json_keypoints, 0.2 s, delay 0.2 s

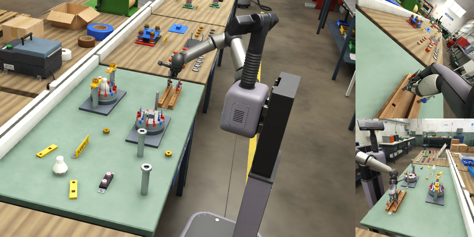R 522 -332 73, 22 4 -97, 18 -98 0, 0, tips 13 32 105, 14 45 106, 6 37 62, -9 34 55. Base. Camera -157 1504 1000, 27 -82 -51, -92 -37 11
{"arm": {"points": [495.0, -337.2, 190.0, 520.0, -322.4, 73.1, 523.5, -342.1, 73.1], "thumb": [12.5, 31.9, 105.0], "index": [13.9, 45.0, 106.0], "middle": [5.7, 37.0, 62.1], "ring": [-8.7, 33.9, 55.0]}, "base": [0.0, 0.0, 0.000]}

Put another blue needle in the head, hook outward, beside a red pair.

{"arm": {"points": [496.6, -336.4, 216.2, 520.1, -319.4, 99.4, 525.3, -338.7, 99.3], "thumb": [12.6, 33.8, 103.8], "index": [14.4, 42.1, 105.1], "middle": [5.5, 36.7, 61.5], "ring": [-8.7, 33.9, 54.6]}}
